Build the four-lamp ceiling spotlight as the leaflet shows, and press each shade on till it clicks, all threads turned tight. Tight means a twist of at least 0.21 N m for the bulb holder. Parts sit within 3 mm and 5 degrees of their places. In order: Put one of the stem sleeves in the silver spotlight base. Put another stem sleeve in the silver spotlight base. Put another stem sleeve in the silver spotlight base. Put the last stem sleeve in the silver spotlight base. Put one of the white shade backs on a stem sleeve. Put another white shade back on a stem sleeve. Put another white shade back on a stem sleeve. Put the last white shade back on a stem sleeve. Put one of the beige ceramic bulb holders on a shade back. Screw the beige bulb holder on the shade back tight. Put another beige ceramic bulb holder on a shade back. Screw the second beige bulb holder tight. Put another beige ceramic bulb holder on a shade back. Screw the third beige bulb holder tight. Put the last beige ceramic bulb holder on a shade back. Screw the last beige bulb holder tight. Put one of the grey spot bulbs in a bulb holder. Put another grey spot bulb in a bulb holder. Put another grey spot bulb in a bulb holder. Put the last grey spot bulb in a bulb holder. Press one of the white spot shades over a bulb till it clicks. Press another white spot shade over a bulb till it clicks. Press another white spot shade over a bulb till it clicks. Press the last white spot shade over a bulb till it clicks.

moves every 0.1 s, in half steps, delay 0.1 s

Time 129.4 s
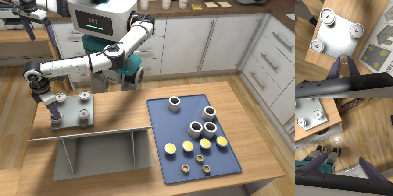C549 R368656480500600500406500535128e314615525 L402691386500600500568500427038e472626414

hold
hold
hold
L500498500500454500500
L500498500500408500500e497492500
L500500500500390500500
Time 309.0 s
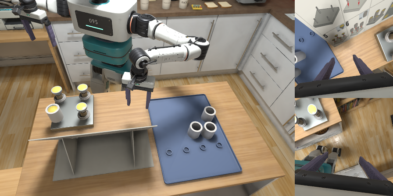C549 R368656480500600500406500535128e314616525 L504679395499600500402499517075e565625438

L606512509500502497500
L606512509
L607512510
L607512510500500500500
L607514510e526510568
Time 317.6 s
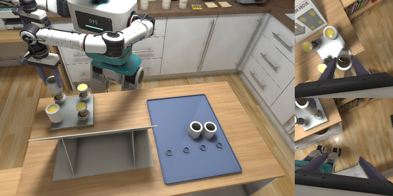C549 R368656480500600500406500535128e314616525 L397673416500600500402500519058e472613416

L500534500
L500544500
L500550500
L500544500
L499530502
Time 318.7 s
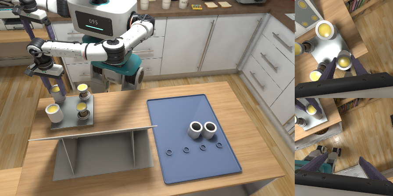C549 R368656480500600500406500535128e314616525 L397686416500600500402500519058e472619415

L500526500
L500532500
L500532500
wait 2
L500522500
L500512500
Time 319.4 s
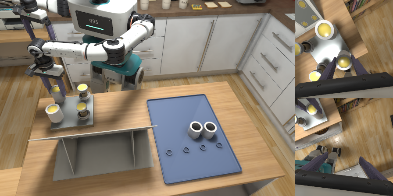C549 R368656481500600500406500535128e314616525 L397687416500600499402500519058e472620415

L500504500
L500498500
L500496500
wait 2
L500498500
L500500500500502500517
hold
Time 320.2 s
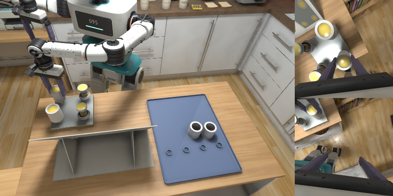C549 R368656480500600500406500535128e314616525 L397687416500600499402500520058e472620415

hold
L500502500501500498500
hold
hold
L500498500
L500482500
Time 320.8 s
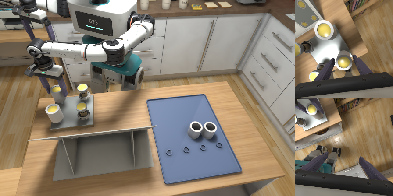C549 R368656480500600500406500535128e314616525 L397687416500600500402500520075e472620415

L500460500e502470504
L503434500e503460505
L508420499e506460505
L538434493500504500500e538466493
L571458485500508500500
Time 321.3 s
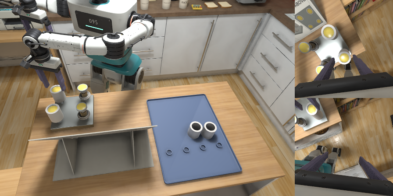C549 R368656480500600500406500535128e314616525 L399672416500600500402500520075e475611415

L595486479500510500500
L603506478501512498500
L605514477501512498500
L605516477501512498500
L606516478501512498500e602512498
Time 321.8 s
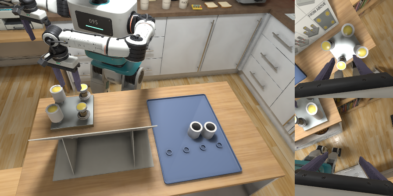C549 R368656480500600500406500535128e314616525 L425670410499600499405500530075e503613409

L605516479501512498500e603508507
L605514479501512498500
L603514478501512498500
L603514478501510498500
L605514479500510497500
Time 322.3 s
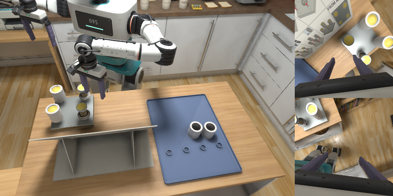C549 R368656480500600500406500535128e314616525 L453674404499600500409499541075e530617413

L606514478500512497500
L603514478501512498500
L603514478501510498500
L603514478498510499500e571508553
L605514477498512499500
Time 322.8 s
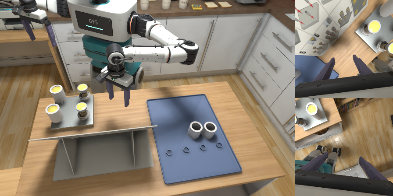C549 R368656480500600500406500535128e314616525 L482678397499600500413499550075e553622426

L603512478500512500500
L603514478501512498500
L605514477500512497500
L603514478500510497500
L603512478498510499500
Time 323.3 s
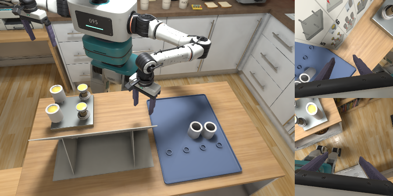C549 R368656480500600500406500535128e314616525 L510682391499600500420499560075e567626441

L605514477498512499500
L605514477500512500500
L603514478500512500500
L603514478500512497500
L603512478500512497500
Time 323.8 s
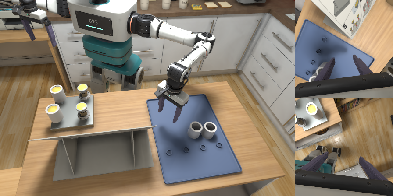C549 R368656480500600500406500535128e314616525 L538686385499600500427499568075e573627451

L603512478498510499500
L598514479498510499500
L587514482498510499500
L563516485498508499500
L539518491
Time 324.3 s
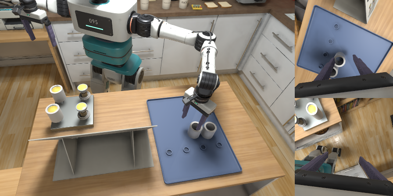C549 R368656480500600500406500535128e314616525 L564689379499600500434499575075e574628453

L517512496500502497500
L505504497
hold
L500500500
hold
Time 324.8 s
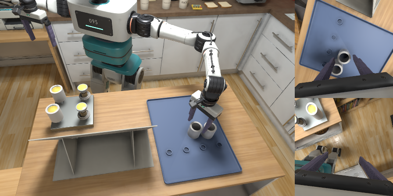C549 R368656480500600500406500535128e314616525 L568691378500600500435500576075e574628453

hold
L499524502
L499546502
L500552500
L500544500
L500524500
